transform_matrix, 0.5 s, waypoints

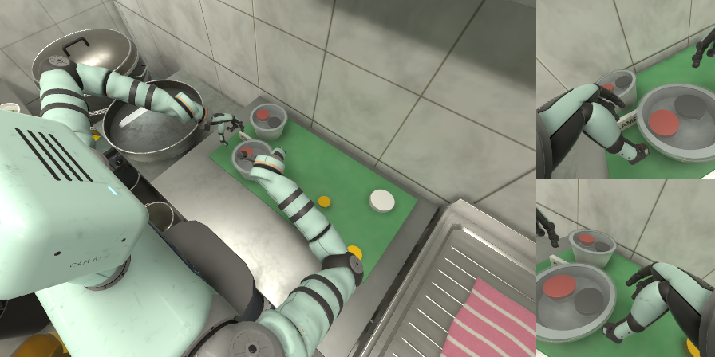R 451 85 127, 1 42 -91, 100 0 1, 47, tips 12 -1 102, 12 79 103, 5 36 63. L 451 248 125, 1 -42 -91, -100 -1 0, 46, tips 12 1 102, 12 -79 103, 5 -37 63. Base. Camera 128 -221 803, 35 34 -87, 66 -75 -3
right matrix: -0.001 1.000 0.008 0.451 0.908 -0.003 0.420 0.085 0.420 0.008 -0.907 0.127; gripper: 0.047; thumb: 0.012 -0.001 0.102; index: 0.012 0.079 0.103; middle: 0.005 0.036 0.063
left matrix: 0.003 -1.000 0.006 0.451 -0.907 -0.005 -0.421 0.248 0.421 -0.004 -0.907 0.125; gripper: 0.046; thumb: 0.012 0.001 0.102; index: 0.012 -0.079 0.103; middle: 0.005 -0.037 0.063
base: 0.000 0.000 0.000

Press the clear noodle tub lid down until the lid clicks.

right matrix: -0.003 1.000 0.006 0.451 0.909 0.000 0.417 0.052 0.417 0.007 -0.909 0.142; gripper: 0.046; thumb: 0.012 0.000 0.102; index: 0.013 0.079 0.102
left matrix: 0.002 -1.000 0.006 0.451 -0.907 -0.004 -0.422 0.280 0.422 -0.005 -0.907 0.141; thumb: 0.013 0.001 0.102; index: 0.012 -0.079 0.102; middle: 0.005 -0.037 0.062
